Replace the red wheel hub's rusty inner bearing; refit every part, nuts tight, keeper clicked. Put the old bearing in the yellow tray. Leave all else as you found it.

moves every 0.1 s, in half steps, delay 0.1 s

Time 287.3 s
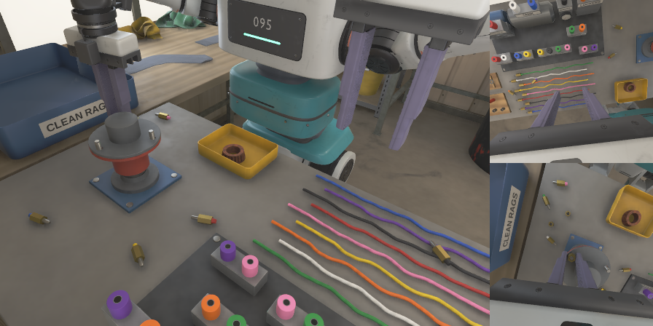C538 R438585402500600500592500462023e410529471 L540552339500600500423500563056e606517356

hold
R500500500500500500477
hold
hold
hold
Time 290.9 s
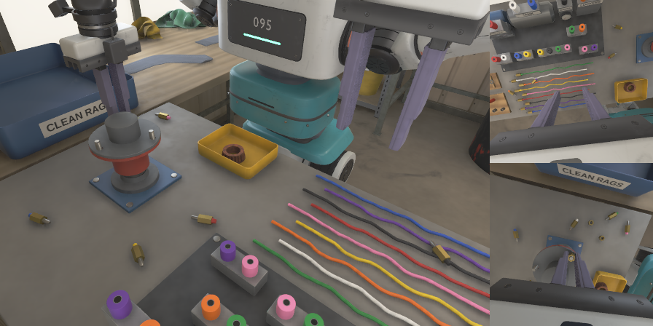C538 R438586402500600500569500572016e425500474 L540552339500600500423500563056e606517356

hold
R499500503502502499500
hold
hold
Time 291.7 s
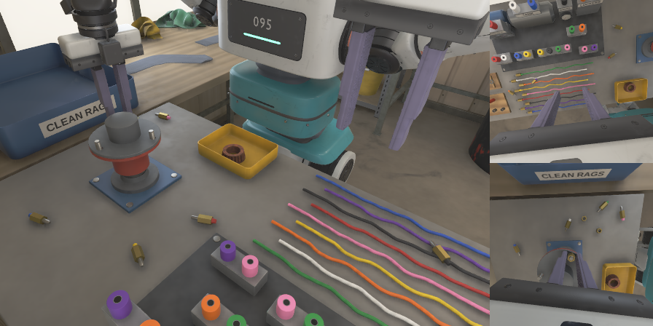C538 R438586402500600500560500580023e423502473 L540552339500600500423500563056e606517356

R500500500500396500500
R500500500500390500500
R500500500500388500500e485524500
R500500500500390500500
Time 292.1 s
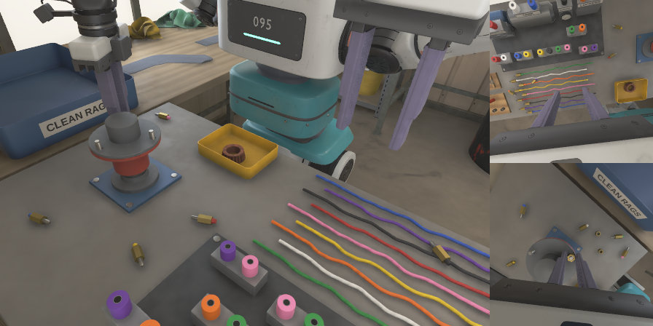C538 R438586402500600500494500600023e419508474 L540552339500600500423500563056e606517356

R502500499500390500500
R500500500502388499500
R500500500502388499500e487520499
R500500500499390498500
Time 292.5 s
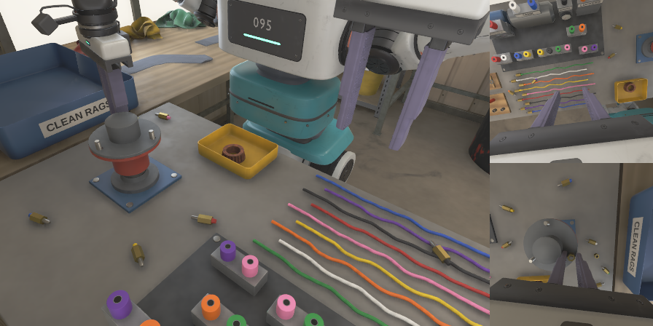C538 R438586402500600501422499562023e416513473 L540552340500600500423500563056e606517356

R500500500499390498500
R500502500500390500500
R500500500500390500500e494516496
R500500500500400500500
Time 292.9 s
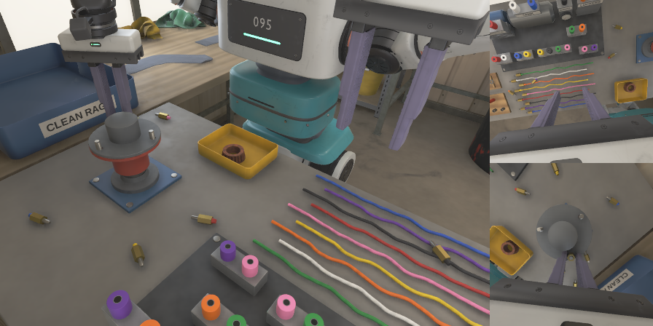C538 R438586402500600500401500484023e413518473 L540552339500600500423500563056e606517356

R500500500500416500500
R500502500500450500500
hold
hold
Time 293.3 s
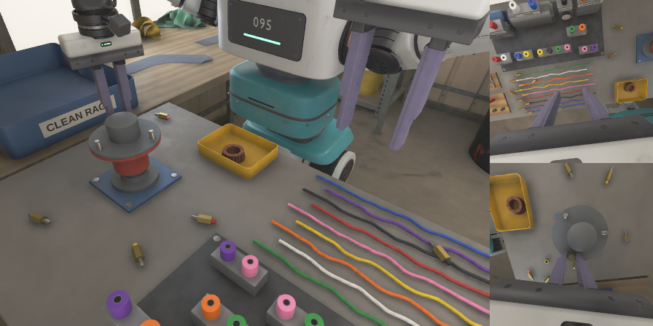C538 R438586402500600500421500438023e412520473 L540552339500600500423500563056e606517356

R500500500500500500477
hold
hold
hold
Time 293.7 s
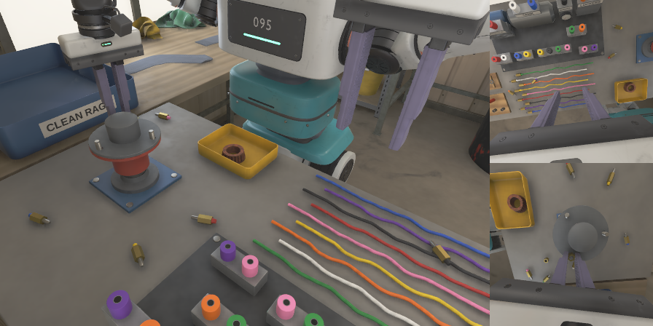C538 R438586402500600500422500438016e412520473 L540552339500600500423500563056e606517356

hold
hold
R500500500500528500500
R500500500500558500500
R500500500500582500500e509480501
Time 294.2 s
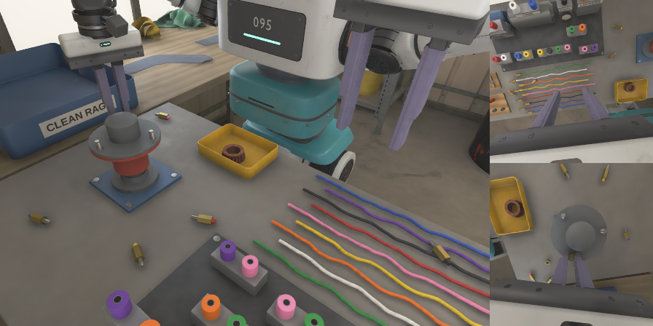C538 R438586402500600500407500463016e413519473 L540552340500600500423500563056e606517356

R500500500500596500500
R500500500500604500500
R500500500500606500500
R500500500500606500500e512476503
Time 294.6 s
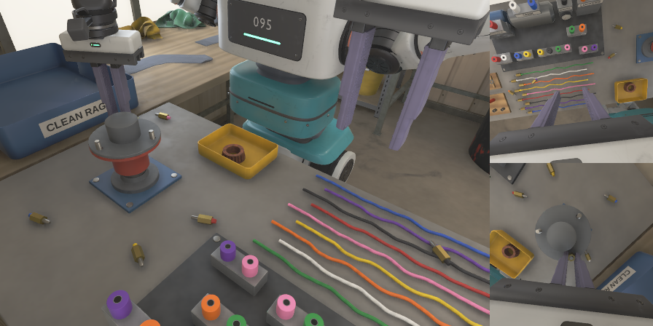C538 R438586402500600500408500539016e415515473 L540552340500600500423500563056e606517356

R498500501500606500500
R498500501500608500500
R498500501500608500500
R498500501501606502500e518474501
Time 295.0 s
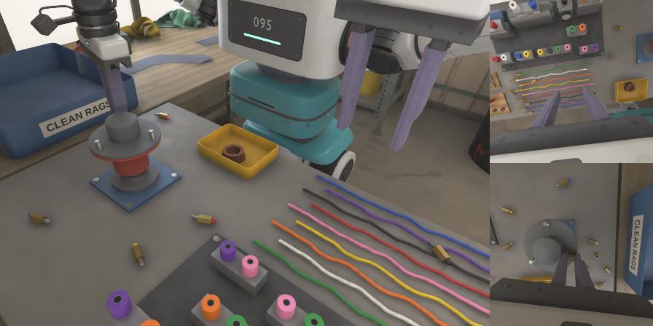C538 R438586402500600500455500590016e417510474 L540552339500600500423500563056e606517356

R498500501501604502500
R498500501501588502500
R498500501501570502500
R498500501501558502500
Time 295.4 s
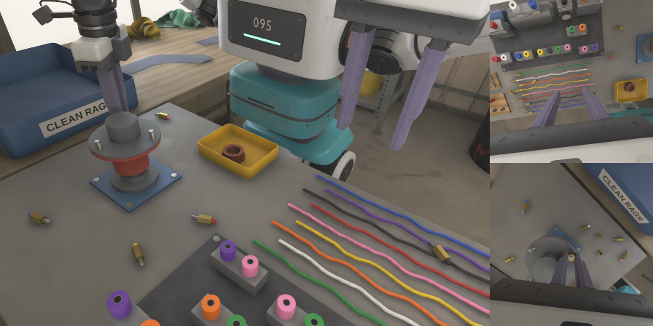C538 R438586402500600500520500598016e421506474 L540552339500600500423500563056e606517356

R498500501501550502500
R498500501501546502500
R499500503500546500500e513482501
R496500502500548500500
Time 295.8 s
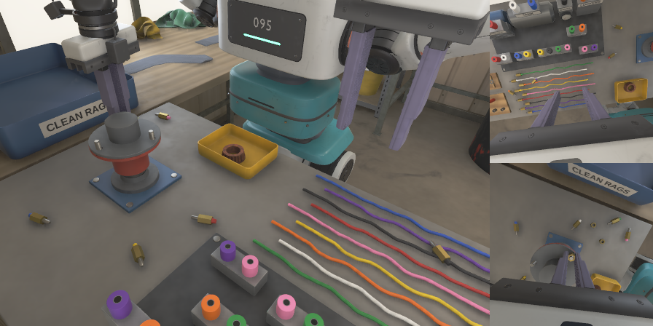C538 R439586402501600500556500583016e423503474 L540552339500600500423500563056e606517356

R494500501501546502500
R494500501501530502500
R492500501501514502500
hold
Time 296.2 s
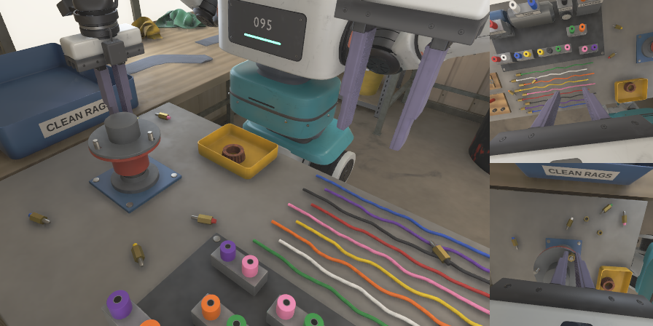C538 R439586402501600500569500572017e424501474 L540552339500600500423500563056e606517356

hold
R498500501500500500500
hold
hold
hold
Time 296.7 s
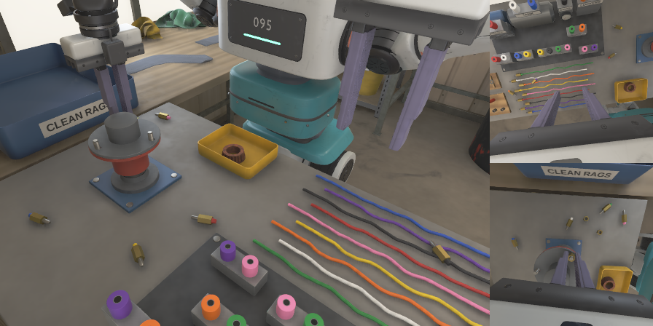C538 R439586402501600500569500572017e424501474 L540552340500600500423500563056e606517356

R500500500
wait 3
R500500500500500500510
R500500500500500500507
hold
hold
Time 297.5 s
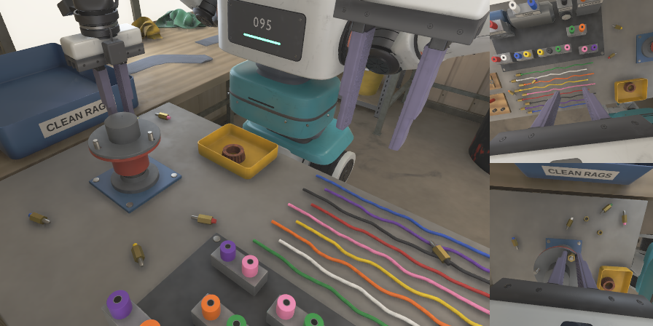C538 R439586402500600500569500573026e424501474 L540552339500600500423500563056e606517356

R500498500500502500500
R496484500501504502500
R494468501
R496452500500500500500
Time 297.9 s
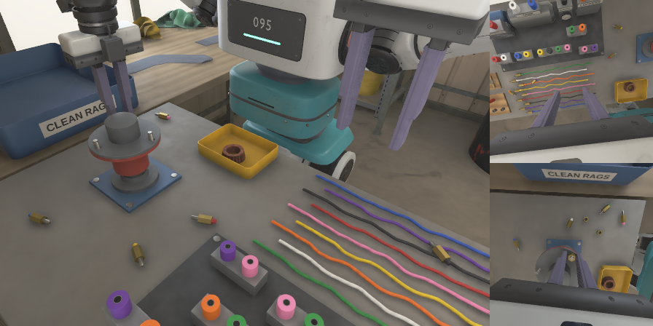C538 R438582402500600500570500571023e425500474 L540552339500600500423500563056e606517356

R499444503500492500500
R502458510500470500500
R503480518500448500512
R504500524502430499500
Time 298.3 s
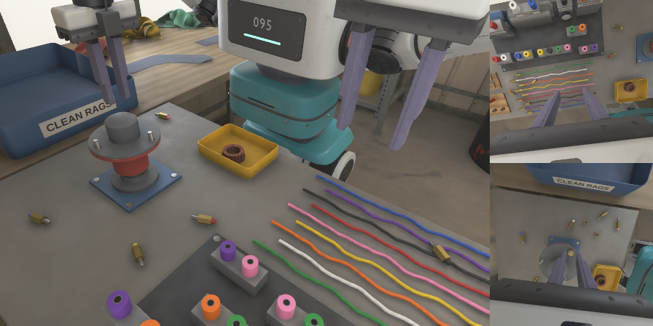C538 R439574404500600500553500585023e424499478 L540552339500600500423500563056e606517356

R505512526502418499500
R504518529500414500500
R504520529500414500500e477522523
R505518531500414500500e479520522
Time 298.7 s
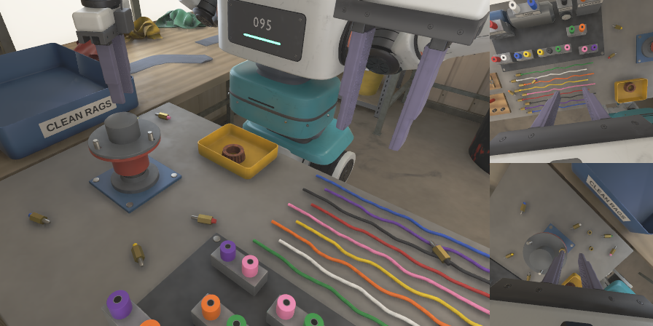C538 R440577410500600500493500600035e419504482 L540552340500600500423500563056e606517356

R506518530500412500500e478524520
R506520528500412500500e479526518
R506520528502414499500
R506520530502414499500
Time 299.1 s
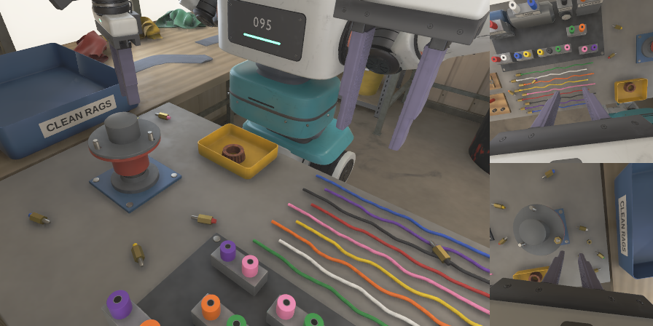C538 R441581417499600500433500575035e415510487 L540552339500600500423500563056e606517356

R505520531500412500500
R504522529500412500500
R506526528502414499500e486524517
R506532528502414499500e486524519
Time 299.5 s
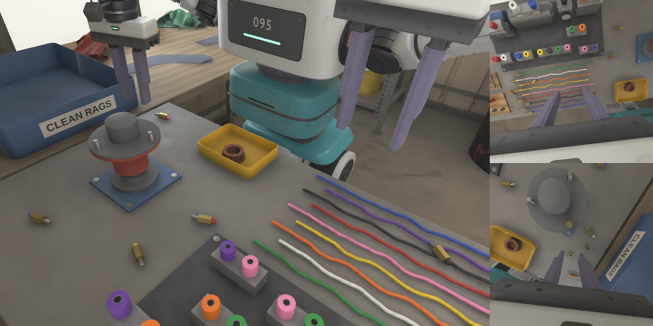C538 R442586423499600500402499518035e411516491 L540552340500600500423500563056e606517356

R506538530502414499500e485530520
R506548530502414499500e483536516
R505558526500418500500e485536515
R502568521500438500500
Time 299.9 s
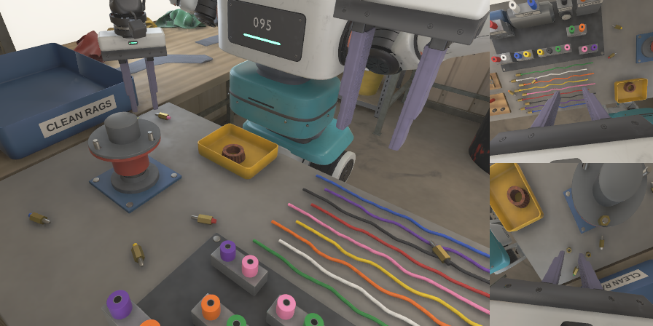C538 R444597429499600500410499455035e407524494 L540552339500600500423500563056e606517356

R502568514500460500500
R502554506499480498500
R501536502
R500518500500500500500
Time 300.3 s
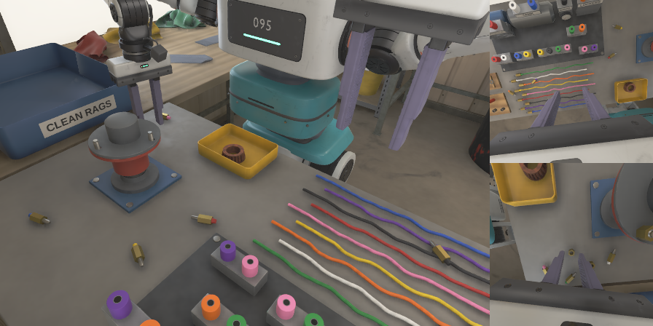C538 R444609431500600500421500439035e405530495 L540552339500600500423500563056e606517356

hold
hold
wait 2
R499504498500496500500
R499510498500492500500
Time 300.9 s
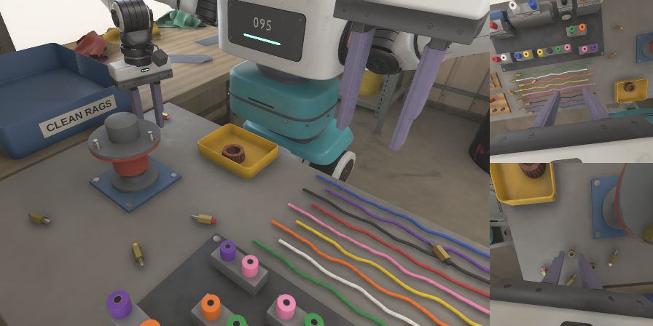C538 R444609431500600500421500439035e405530494 L540552340500600500423500563056e606517356

R500518500500494500500
R502524499500496500500
R502522499
R500516500
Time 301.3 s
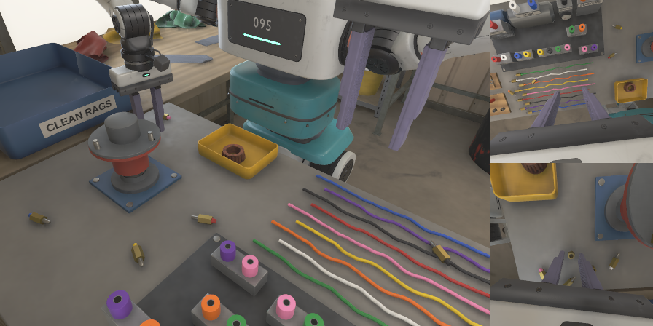C538 R444614431500600500423500436035e405532493 L540552340500600500423500563056e606517356

R500510500
hold
hold
R500500500500500500465
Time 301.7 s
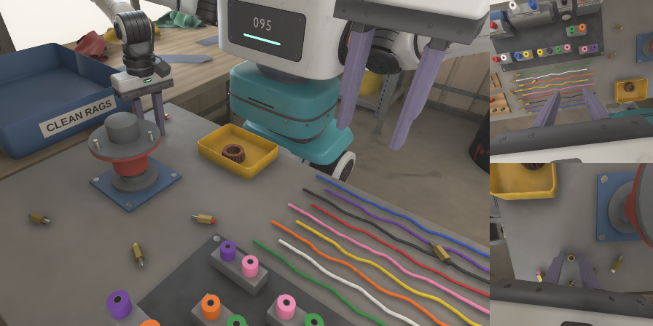C538 R444615431500600500423500436035e405533493 L540552339500600500423500563056e606517356

hold
hold
hold
hold
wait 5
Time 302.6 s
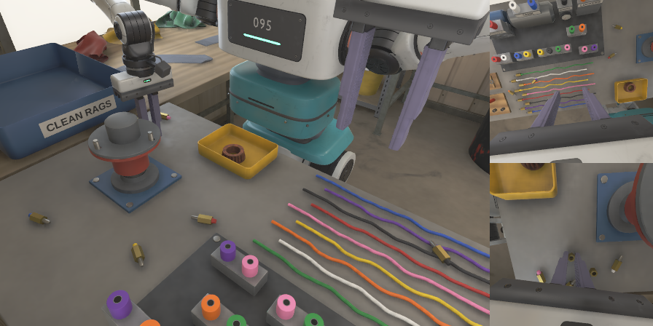C538 R444615431500600500423500436016e405533493 L540552339500600500423500563056e606517356

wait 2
R500486500
R500468500e503482507
R500442500e507470510
R501422497500496500500e510466509
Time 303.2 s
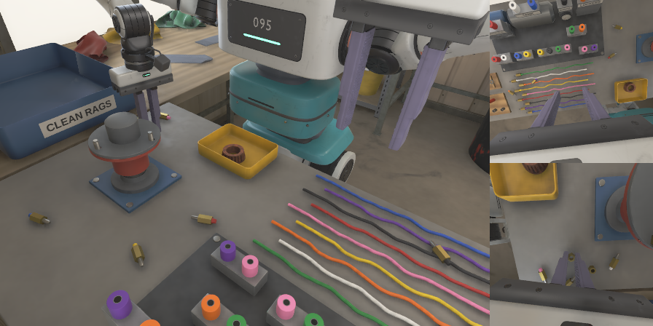C538 R444608431500600500423500436016e406529494 L540552339500600500423500563056e606517356

R504412485502476499500e511464495
R509412470502452499500
R515424454500428500500
R517438445500414500500
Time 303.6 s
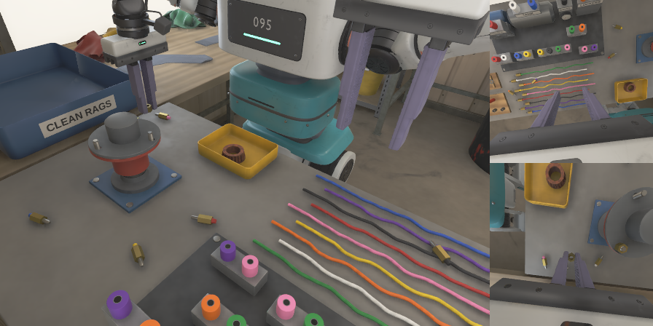C538 R446590425500600500449500414016e408522490 L540552340500600500423500563056e606517356

R519452442500408500500e517484438
R517460443500408500500e518488440
R517462443500408500500e519492442
R519462442500408500500
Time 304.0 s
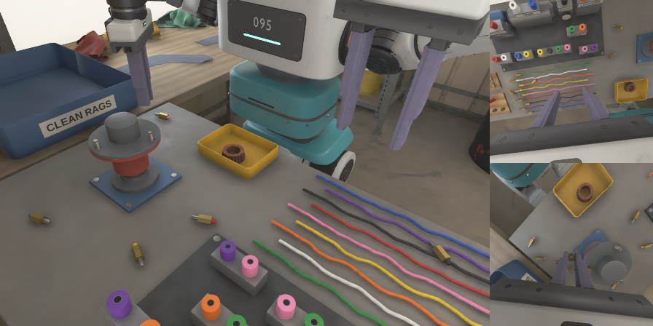C538 R450579411500600501524501403016e412520476 L540552340500600500423500563056e606517356

R519462442500406500500
R519462442498406501500
R517462445497408499500e527496447
R517462445500408500500e532494447
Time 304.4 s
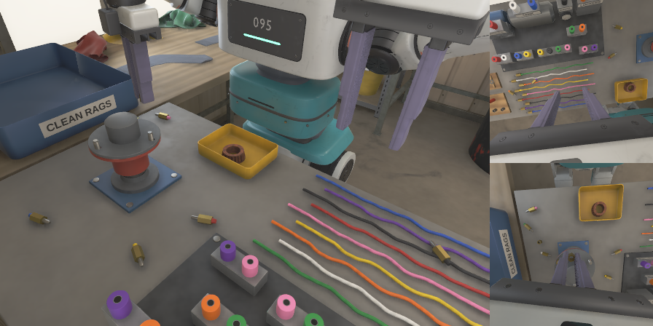C538 R453571400500600500576500435016e417519463 L540552339500600500423500563056e606517356

R517464445500410500500e537488449
R516470447498414501500e539480459
R514484457498430501500e530488469
R511502469498450501500e518502475
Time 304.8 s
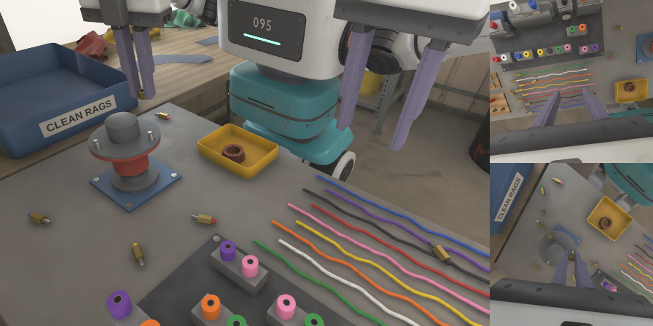C538 R457565389500600501600500491016e425517453 L540552339500600500423500563056e606517356

R505520482500472500500e504512485
R501528493499488498500
R499520498
hold
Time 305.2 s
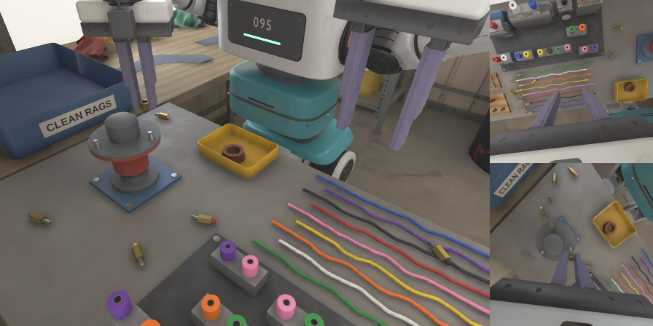C538 R457570386500600500600500504016e424519451 L540552340500600500423500563056e606517356

hold
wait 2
R500504500500496500500
R500508500500492500500
R500514500500484500500
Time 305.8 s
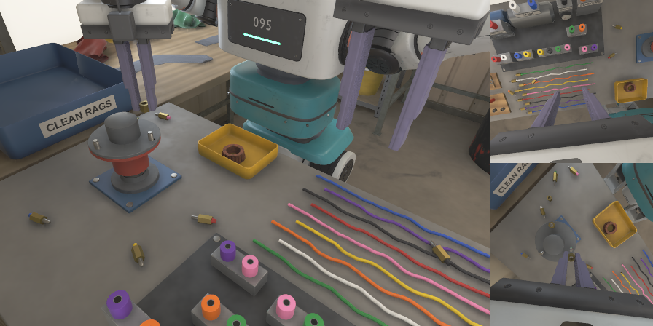C538 R457570386500600500600500507016e424520451 L540552340500600500423500563056e606517356

R498518501500478500500
R498522501498474501500
R500524500499472503500
R500526500501478502500
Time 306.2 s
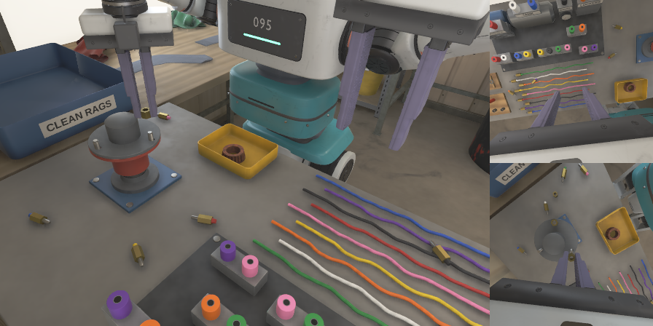C538 R457574386500600499597500523016e423523451 L540552339500600500423500563056e606517356

R500528500500486500500
R498528501
R500526500
R500524500
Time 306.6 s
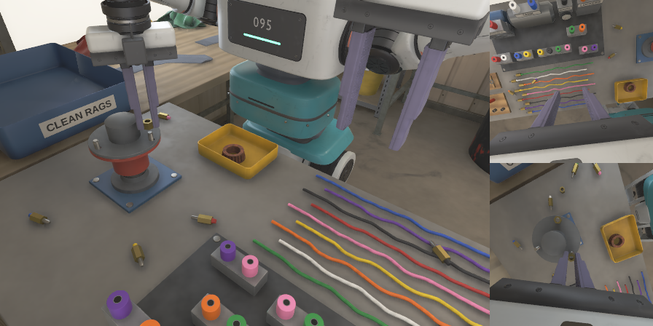C538 R457581386500600500595500532016e421526451 L540552340500600500423500563056e606517356

R500520500
R500518500
R500516500
R498510501
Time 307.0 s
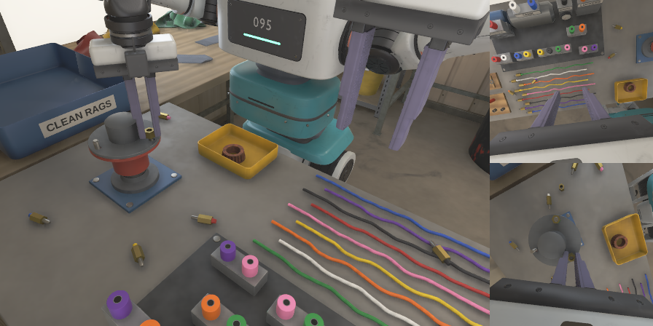C538 R457585386500600499595500532016e420528451 L540552340500600500423500563056e606517356

hold
hold
R498508501501528502500
R498508501500558500500e503490501
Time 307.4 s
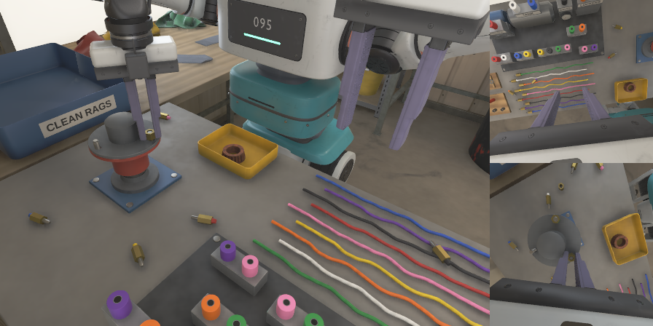C538 R457585386500600499597500524016e421528451 L540552340500600500423500563056e606517356

R498508501500582500500e502484506
R498508501500600500500e503484503
R498508501500608500500e503486503
R498508501500610500500e505484502
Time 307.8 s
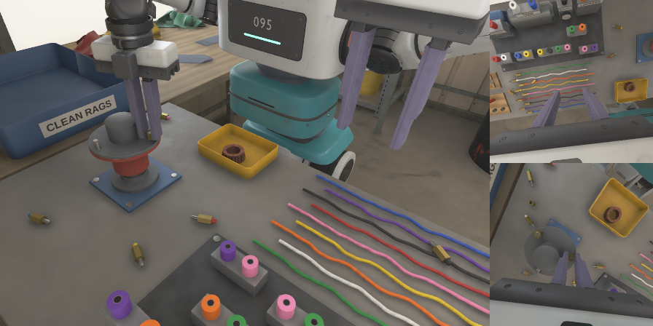C538 R457585386500600499590500456016e421524452 L540552340500600500423500563056e606517356

R498508501500610500500e506482504
R498508501500610500500
R498508501500610500500
R496508502500610500500
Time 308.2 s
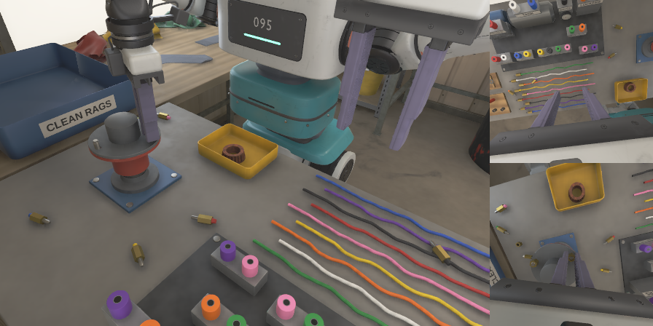C538 R457585386500600500530500405016e423520453 L540552340500600500423500563056e606517356

R496508502500610500500
R496508502500610500500e509478505
R497508503500612500500e509474507
R497508503500612500500e509476507
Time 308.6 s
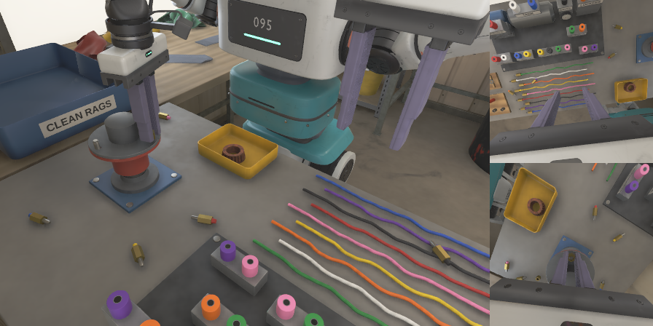C538 R457585386500600499441499419016e425516454 L540552339500600500423500563056e606517356

R497508503500610500500e511478504
R497508503500610500500e512478503
R497508503500610500500e513478505
R497508503500610500500e515478504
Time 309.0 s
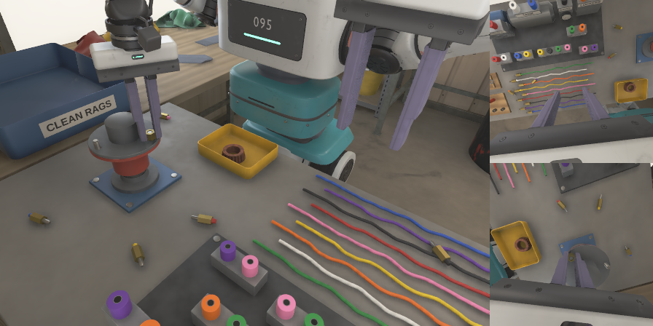C538 R457585386500600499403500477016e427510455 L540552340500600500423500563056e606517356

R497508503502610499500e517476504
R498508505502610499500
R500508504501610502500
R500508504503610501500
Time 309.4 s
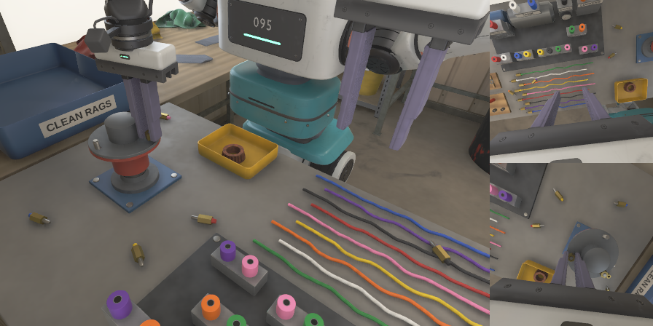C538 R457585386500600499417500555016e431505456 L540552339500600500423500563056e606517356

R500508504502610499500
R500508504502610499500e529472501
R500508504502610499500
R499506503502610499500
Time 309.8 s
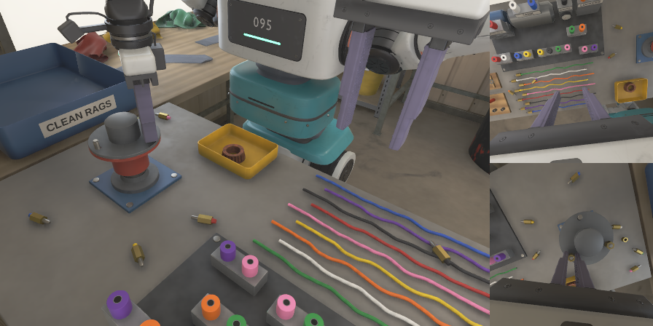C538 R457585386500600499494501600016e437499456 L540552340500600500423500563056e606517356

R499506503502610499500
R499504503500608500500e520486500
R499502503500592500500
R499502503500570500510
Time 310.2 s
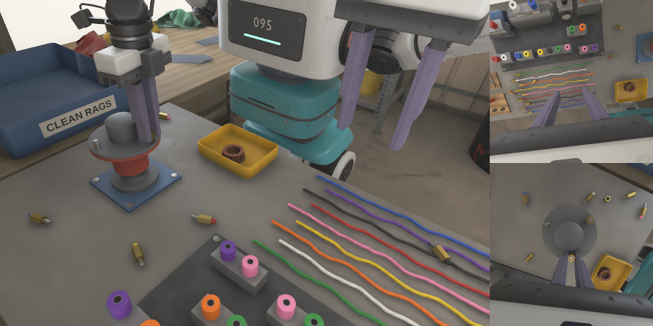C538 R457585386500600499556501583016e442495456 L540552339500600500423500563056e606517356

R499502503500540500507
R499502503500516500500
hold
R500500500
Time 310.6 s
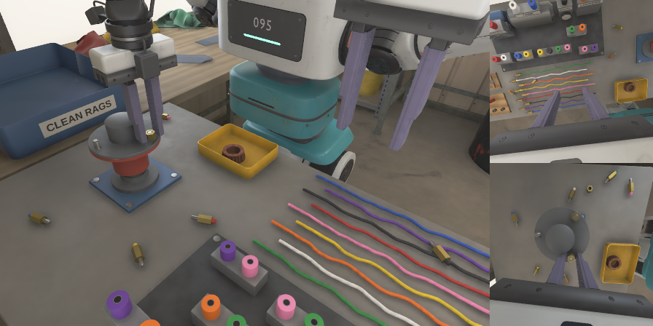C538 R457585386500600499571501571023e444494457 L540552340500600500423500563056e605517356

hold
R500500500500494500500
R500500500500464500500
R500500500503432501500
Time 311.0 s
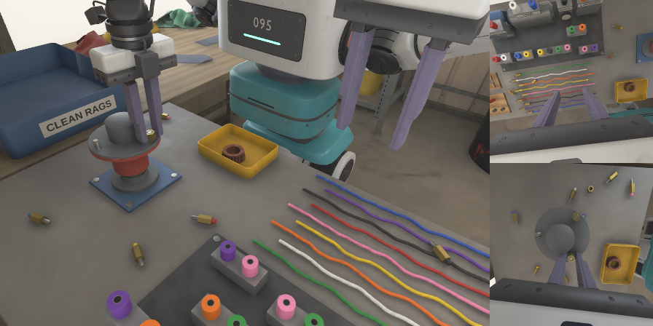C538 R457585386500600499562501579023e442495457 L540552340500600500423500563056e606517356

R499500498500408500500
R500500500500394500500
R500500500500390500500
R502500499500390500500
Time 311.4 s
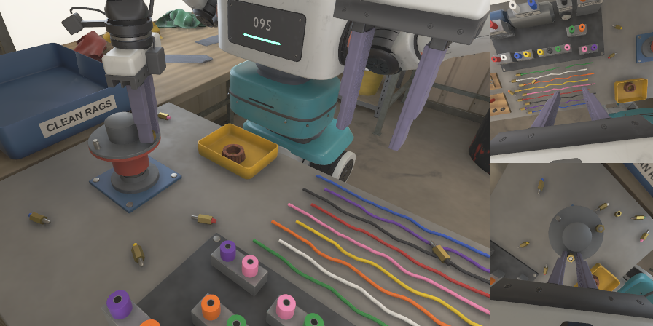C538 R457585386500600500481500598023e435501456 L540552340500600500423500563056e606517356

R500500500500390500500
R500502500500388500500
R500502500500388500500e481524495
R500500500500390500500
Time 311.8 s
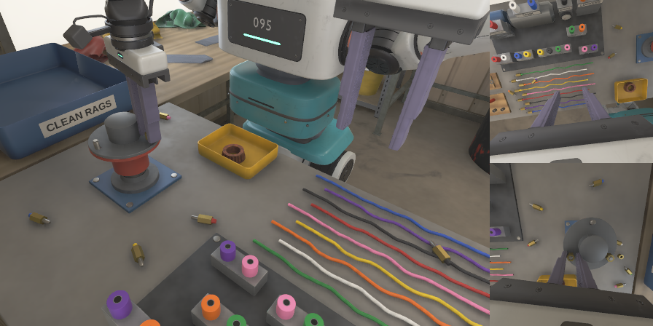C538 R457585386500600500414500551023e430507455 L540552340500600500423500563056e606517356

R497500499500390500500
R499500498502390499500
R500500500500390500500
R500500500500388500500e488520497
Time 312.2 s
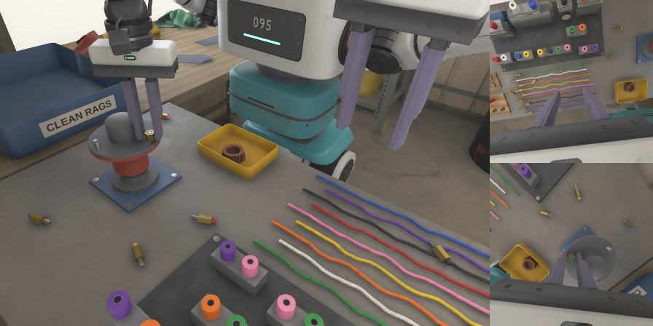C538 R457585386500600500402500482023e426513454 L540552339500600500423500563056e606517356

R497500499500388500500
R499502498500390500500
R500502500500390500500
R500500500500388500500
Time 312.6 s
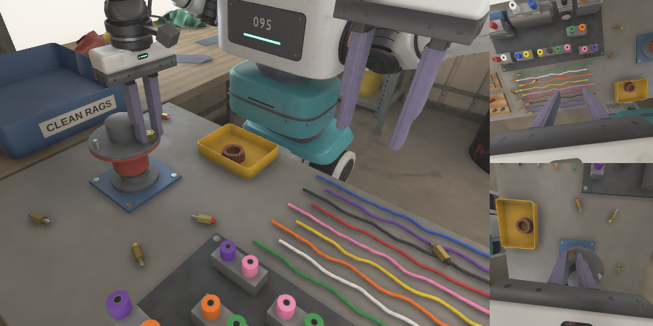C538 R457585386500600499448499415023e423518454 L540552339500600500423500563056e606517356

R500500500501388502500e496516495
R500500500501390502500
R503500501502390499500
R500500500502388499500
